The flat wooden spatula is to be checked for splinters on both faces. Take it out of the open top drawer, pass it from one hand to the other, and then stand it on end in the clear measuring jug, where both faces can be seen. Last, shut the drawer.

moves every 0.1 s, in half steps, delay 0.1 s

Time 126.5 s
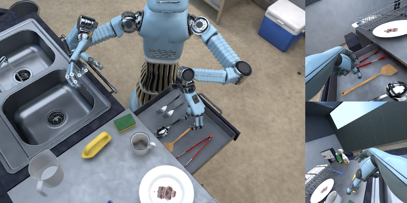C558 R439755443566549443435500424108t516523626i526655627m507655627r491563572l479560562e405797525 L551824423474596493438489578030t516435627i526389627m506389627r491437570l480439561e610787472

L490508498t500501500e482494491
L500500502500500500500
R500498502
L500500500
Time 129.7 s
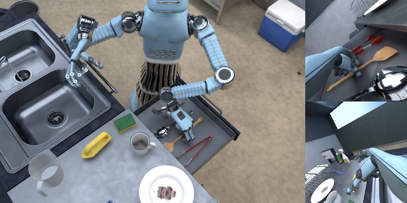C558 R439754443567549444436499424108t516523626i526655627m507655627r491563572l479560562e405797525 L548851420497600498432499573025t516431628i526390626m507390626r491437571l480439562e594786465

Lt500495499m500504501
R500500498 Li500505501m500504501
Lt500497499i500505501m500505501
hold
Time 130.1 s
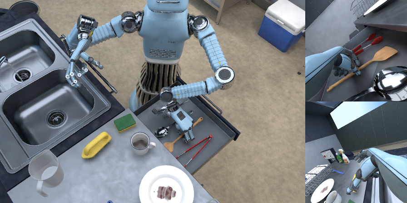C558 R439754443567549444436500424108t516523626i526655627m507655627r491563572l479560562e405797525 L548851420497600498432499573017t516427627i526393627m507394626r491437571l480439562e594786465

Li500505501m500504501
Lt500503502i500505501m500505501
Lt500505502i500505501
Li500506500m500501500
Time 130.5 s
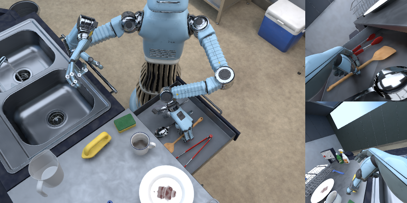C558 R439754443567549443436499424108t516523626i526655627m507655627r491563572l479560562e405797525 L548851420496600498432499573009t516425627i526398628m507399628r491437571l480439562e595786465

Li500506500m500499500
Lt500504501i499501500m500501500
Lt500499500i499503499m499504499r499500498l500500499
Lt501494498i498505498m499507498r499501496l500500497
